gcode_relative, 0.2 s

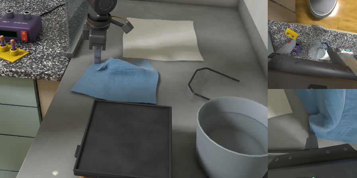R 526 -538 15, 8 7 -99, -98 -19 -10, 0. L 449 -84 272, 0 0 -100, 0 100 0, 110. Camera -335 -761 557, 80 10 -59, 16 -99 5

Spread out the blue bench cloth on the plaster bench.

T1 G91 G1 X11.1 Y1.8 Z0.3 A0.6 B-1.0 C-0.8 S0.0
